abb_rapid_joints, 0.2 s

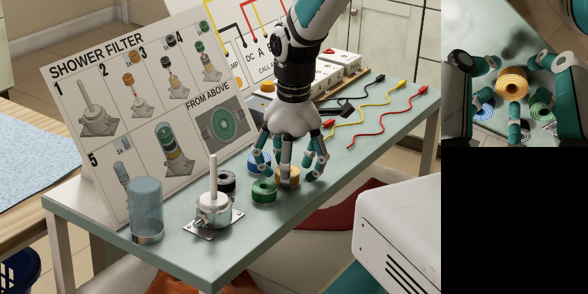R joints 0 66 73 0 41 -107, 695 -4 32, 0 -1 -100, -28 96 0, 64, tips 0 -40 147, 38 -12 146, 23 32 146, -23 32 146, -38 -12 147. Torso joints 828. Camera -340 563 730, 81 -33 -49, -38 -92 -1
MoveAbsJ [0.3,65.8,73.2,-0.4,41.0,-106.5], vmax, fine, tool0;
g_MoveTo 64.3;
Set_thumb [0.0,-40.3,146.8];
Set_index [37.9,-12.4,146.5];
Set_middle [23.5,32.5,146.4];
Set_ring [-23.5,32.5,146.4];
Set_little [-37.9,-12.4,146.5];
Set_torso [828.1];

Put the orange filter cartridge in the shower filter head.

MoveAbsJ [0.3,67.1,72.3,-0.4,40.4,-106.6], vmax, fine, tool0;
g_MoveTo 64.4;
Set_thumb [0.0,-40.7,146.4];
Set_index [38.0,-12.9,146.2];
Set_middle [24.1,32.4,146.1];
Set_ring [-24.1,32.4,146.2];
Set_little [-38.0,-12.9,146.2];
